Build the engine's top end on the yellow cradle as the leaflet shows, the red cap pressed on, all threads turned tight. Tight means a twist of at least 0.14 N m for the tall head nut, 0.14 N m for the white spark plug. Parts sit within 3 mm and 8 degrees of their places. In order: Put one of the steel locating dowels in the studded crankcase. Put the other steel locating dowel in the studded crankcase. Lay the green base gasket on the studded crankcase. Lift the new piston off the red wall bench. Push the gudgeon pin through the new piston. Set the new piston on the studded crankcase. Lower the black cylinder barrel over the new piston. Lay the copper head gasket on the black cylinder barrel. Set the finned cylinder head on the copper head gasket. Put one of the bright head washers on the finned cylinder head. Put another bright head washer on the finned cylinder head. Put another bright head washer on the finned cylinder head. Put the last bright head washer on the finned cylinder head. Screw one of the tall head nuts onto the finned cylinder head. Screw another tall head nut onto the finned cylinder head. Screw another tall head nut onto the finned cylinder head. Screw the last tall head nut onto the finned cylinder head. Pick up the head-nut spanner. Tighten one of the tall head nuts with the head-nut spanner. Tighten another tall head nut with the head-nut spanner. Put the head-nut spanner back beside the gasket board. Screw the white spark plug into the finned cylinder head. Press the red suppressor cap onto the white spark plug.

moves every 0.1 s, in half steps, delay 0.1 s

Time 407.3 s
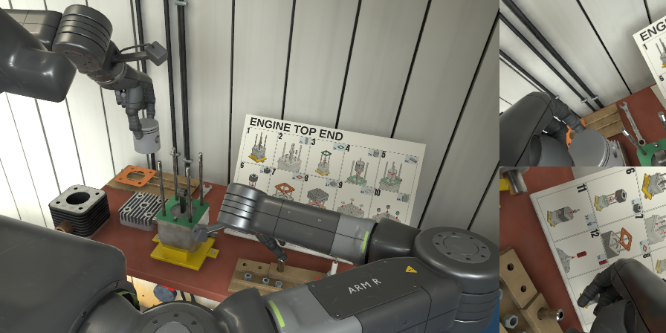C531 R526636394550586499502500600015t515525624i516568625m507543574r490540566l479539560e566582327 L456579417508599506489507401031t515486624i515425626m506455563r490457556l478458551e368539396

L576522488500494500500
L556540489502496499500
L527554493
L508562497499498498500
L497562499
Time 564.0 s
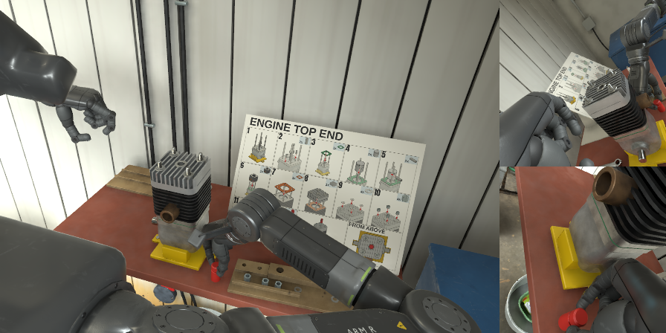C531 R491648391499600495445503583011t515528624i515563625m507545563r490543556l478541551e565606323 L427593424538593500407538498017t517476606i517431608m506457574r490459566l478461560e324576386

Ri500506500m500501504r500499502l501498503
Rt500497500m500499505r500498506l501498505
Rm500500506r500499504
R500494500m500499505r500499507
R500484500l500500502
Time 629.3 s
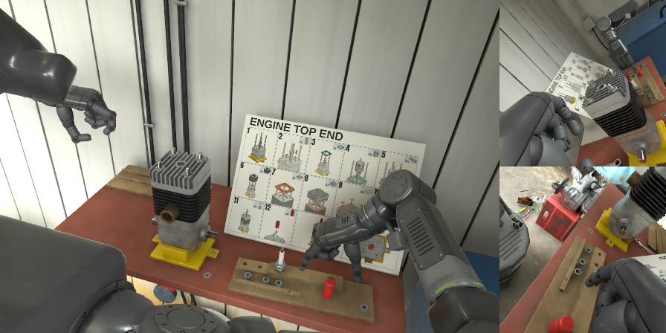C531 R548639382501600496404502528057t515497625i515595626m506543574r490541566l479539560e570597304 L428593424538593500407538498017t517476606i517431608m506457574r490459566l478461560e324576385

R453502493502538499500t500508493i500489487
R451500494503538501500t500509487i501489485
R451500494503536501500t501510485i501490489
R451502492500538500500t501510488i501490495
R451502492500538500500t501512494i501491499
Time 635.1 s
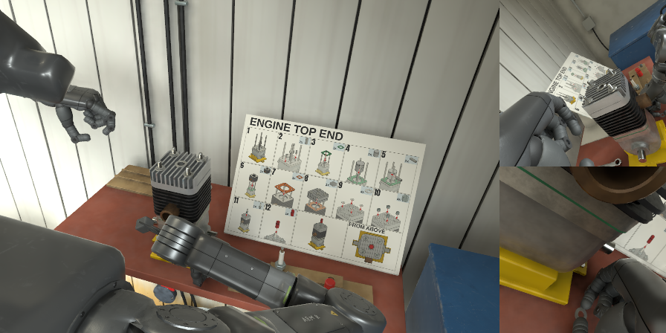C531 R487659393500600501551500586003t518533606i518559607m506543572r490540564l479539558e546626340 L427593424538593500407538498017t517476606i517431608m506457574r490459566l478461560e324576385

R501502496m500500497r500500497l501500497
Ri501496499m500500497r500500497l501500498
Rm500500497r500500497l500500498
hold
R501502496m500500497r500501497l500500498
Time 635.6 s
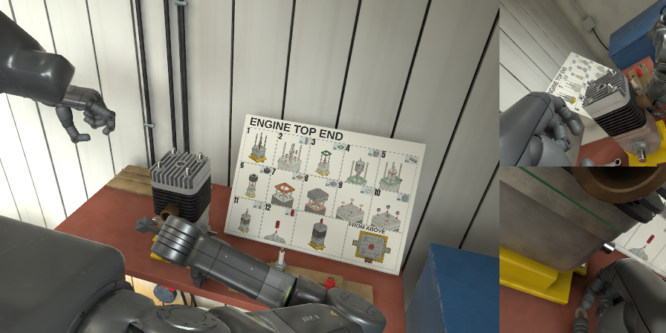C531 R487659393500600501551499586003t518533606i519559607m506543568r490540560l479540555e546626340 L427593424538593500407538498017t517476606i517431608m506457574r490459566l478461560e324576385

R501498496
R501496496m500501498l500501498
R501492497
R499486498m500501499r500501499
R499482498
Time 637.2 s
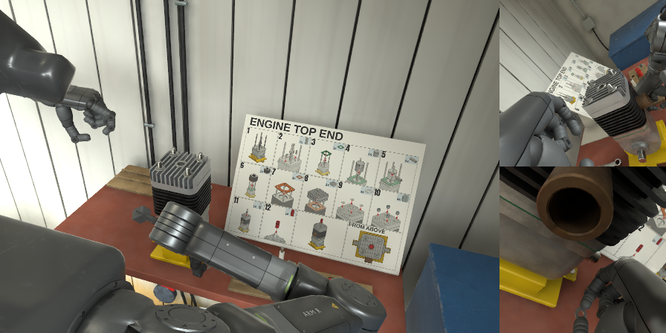C531 R487651392502600499548500588003t518533606i519559608m506545565r490542558l478541552e546623342 L427593424538593500407538498017t517476606i517431608m506457574r490459566l478461560e324576385

R503410484499470490500e533396527
R502398482496466489500e533372522
R504394480495464487500e531362510
R504394480495464487500t500503499i501495497l500501500e527362497
R504394480495464487500e524370483
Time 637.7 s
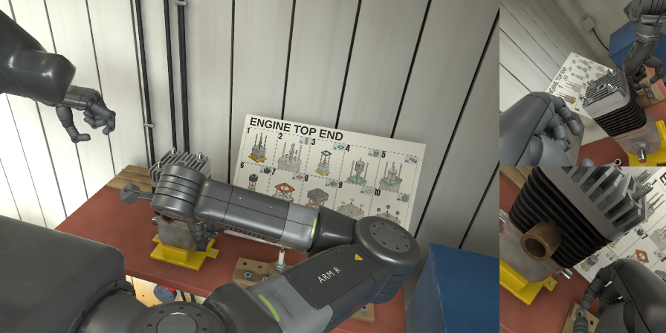C531 R488624388514599500517498599003t518533606i519559608m506545565r490542558l478541552e554588347 L427593424538593500407538498017t517476606i517431608m506457574r490459566l478461560e324576385

R501398485496464489500e514398478
R494404496498466488500e506426485
R489414510499468490500
R477424531501470489500
R466436550500472489500
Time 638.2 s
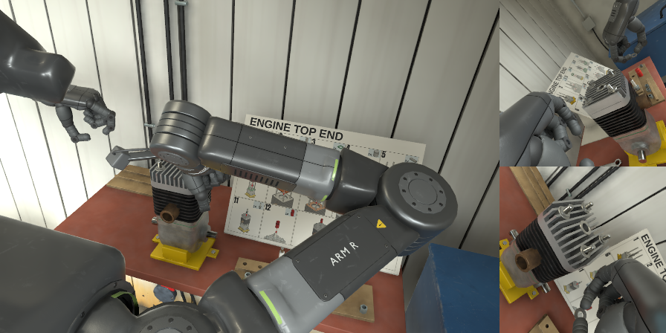C531 R486600389524597504487499599003t518533607i519558607m506545565r490542557l478541552e554569346 L427593424538593500407538498017t517476606i517431608m506457574r490459566l478461560e324576385

R458446568501474491500
R457460572502478493500
R467482556502484495500
R480504534503490497500
R492518513502494499500
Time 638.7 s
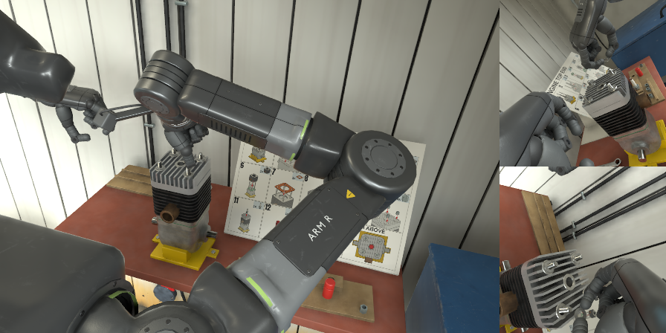C531 R477593405529595509469500595003t518533607i519558607m506545565r490542557l478541552e544566355 L427593424538593500407538498017t517476606i517431608m506457574r490459566l478461560e324576385

R498518501
R501510497
hold
hold
hold
R502502495
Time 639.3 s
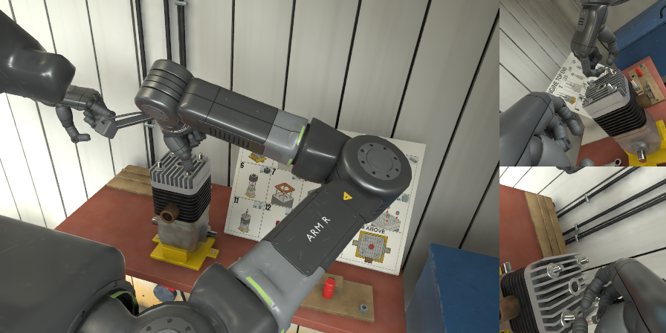C531 R477595406529595510468500595003t518533607i519558607m506545565r490542557l478541552e544567356 L427593424538593500407538498017t517476606i517431608m506457574r490459566l478461560e324576385

R502504495
R503506497i500497499
R501506497
R501504497
R504500499
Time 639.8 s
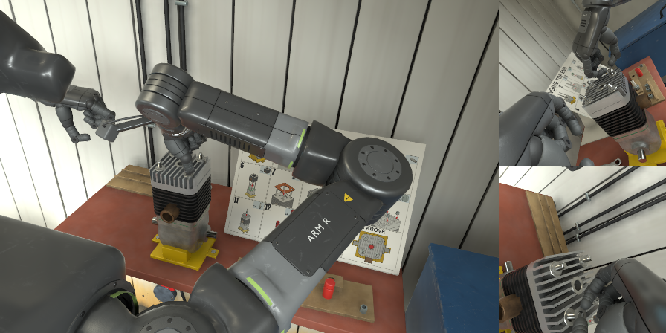C531 R477597405529595510468500595003t518533607i519558608m506545565r490542557l478541552e545568356 L427593424538593500407538498017t517476606i517431608m506457574r490459566l478461560e324576385

Rt500505498i501496498
R506498498
R504500499
R501504497
R501506497
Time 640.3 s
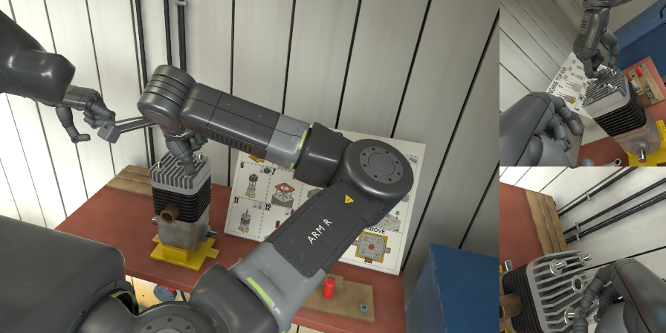C531 R477597406529595510468500595003t517533607i519558608m506545565r490542557l478541552e545569355 L427593424538593500407538498017t517476606i517431608m506457574r490459566l478461560e324576385

R501504497
hold
R501500497
hold
hold
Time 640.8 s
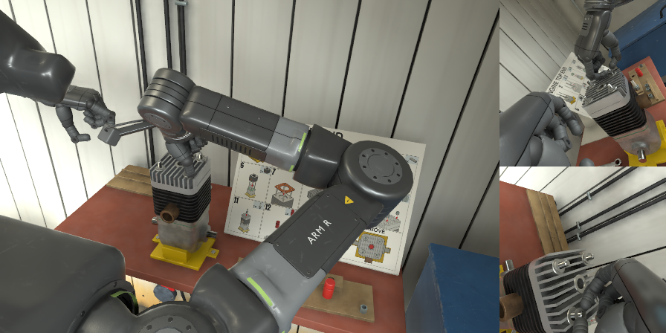C531 R477598406529595510468500595003t517533607i519558608m506545565r490542557l478541552e545570355 L427593424538593500407538498017t517476606i517431608m506457574r490459566l478461560e324576385

R501500497
R501502497
R501506497
R501506497
hold
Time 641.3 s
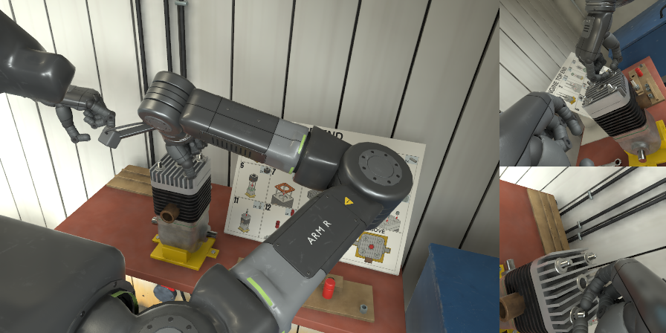C531 R477600406529595510468500595003t517533607i519558608m506545565r490542557l478541552e546570356 L427593424538593500407538498017t517476606i517431608m506457574r490459566l478461560e324576385

Rt500503498i500497499
Rt500501499i500499499
Rt500499500i500501500
Rt500498500
Rt500497500i500502500
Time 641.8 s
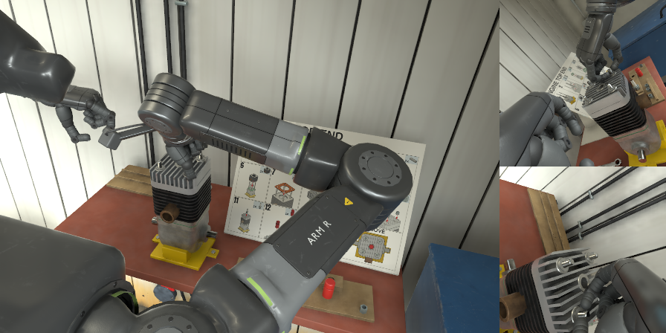C531 R477600406529595510468500595004t517533607i519559608m506545565r490542557l478541552e546570356 L427593424538593500407538498017t517476606i517431608m506457574r490459566l478461560e324576385

Rt500495500i499507500m500499504r500500502l500500502
Rt500497500m500500506r500500504l500500503
Rm500499507r500499503l501498505
R501496497i499501500m500500505l500499503
R501482497m500500503r500500502
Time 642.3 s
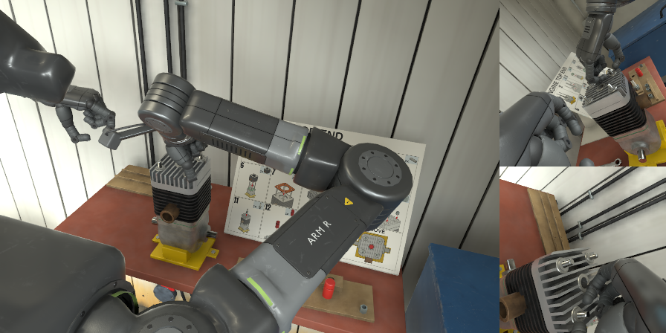C531 R477600406529595510468500595011t517528607i518566608m506544571r490541561l478540556e546570356 L427593424538593500407538498017t517476606i517431608m506457574r490459566l478461560e324576385

R501468497m500500502r500500502l500500502
R501460497e495474498
R501464497r500500502
R501476497r500500502
Rl501499501
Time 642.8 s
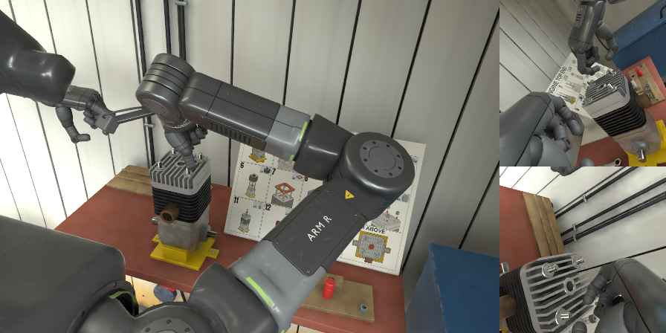C531 R477592406529595510468500595011t517528607i517566608m506543574r490541564l478540559e545566355 L427593424538593500407538498017t517476606i517431608m506457574r490459566l478461560e324576385

Rr500499502
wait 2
R501498496t501497504i499504506
Rt501487513i498516515
Rt500473517i497530516
Rt499468512i499533508
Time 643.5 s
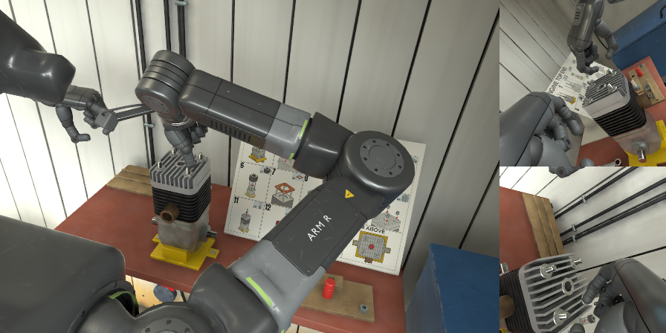C531 R477592406529595510468500595019t518524612i516572616m506544574r490540566l479539560e545565355 L427593424538593500407538498017t517476606i517431608m506457574r490459566l478461560e324576385

Rt499473504
Rt498485499i501510499
hold
hold
R513496494500498500500t499502501i500498501
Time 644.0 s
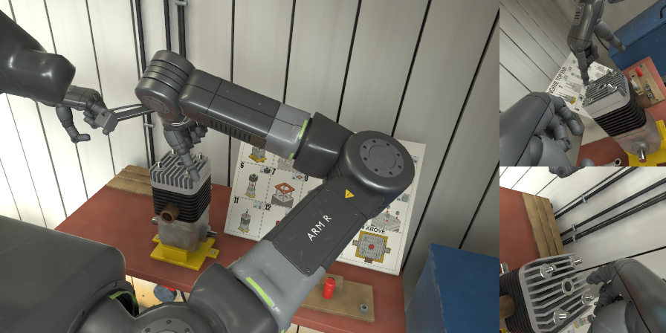C531 R477592406529595510468500595071t516488623i515606624m506544574r490540566l479539560e545565355 L427593424538593500407538498017t517476606i517431608m506457574r490459566l478461560e324576385

R526494489501494502500t499508501i500494501
R548490481499488504500t500512501i500488501
R567488473496480508500t500513501i500487501
R578498469494474508500i500488500
R576516467494472508500i500489500
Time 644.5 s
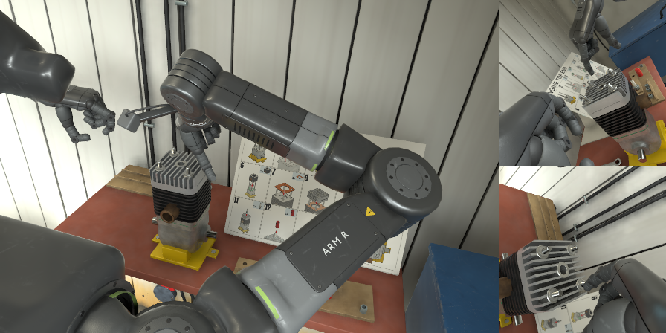C531 R488590402524596511458500591050t515502627i515591626m506544574r490540566l479539560e557571342 L427593424538593500407538498017t517476606i517431608m506457574r490459566l478461560e324576385

R562546472493470509500t500503498i500490500
R545570478491468510500t500507499i500489500
R534590482491468510500t500510500i500489500e533554431
R526598484493468509500t500511500i500488500
R522606484491468510500t500511500i500488500
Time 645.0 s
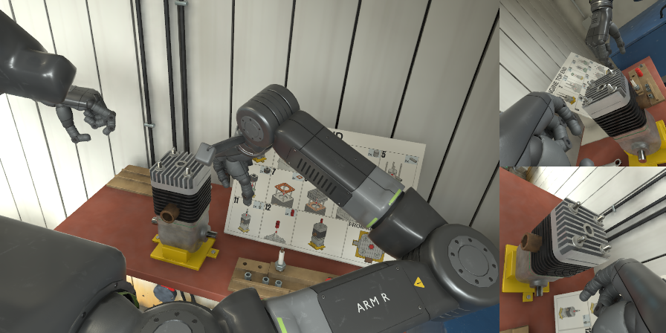C531 R500605396514598510436501577034t515510624i515575626m506544574r490540566l479539560e566583327 L428593424538593500407538498017t517476606i517431608m506457574r490459566l478461560e324576385

R522606484491470510500t500509500i500494500
R523606486490470508500t500510500i500495500
R523604486492468507500t500510500
R519594487492470507500t500503499i500494498r500500499l500500499
R517580488494476506500t500501500i500500499r499500500l500501500
